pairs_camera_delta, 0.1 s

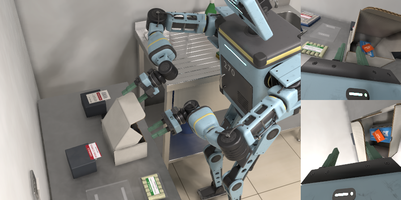R -90 -11 1603, -80 57 19, 51 50 70, 79. L 9 146 1605, -88 48 -3, -36 -62 70, 34. Base. Camera 1329, 0 -75 -67

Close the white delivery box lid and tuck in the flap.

R: position x=-4 y=-3 z=-6 rotation rx=-0.1 ry=-0.3 rz=+0.4 grip=-1 | L: position x=-4 y=-3 z=+5 rotation rx=+0.0 ry=+0.1 rz=+0.0 | base forward=+0 left=+0 turn_left=+0.0
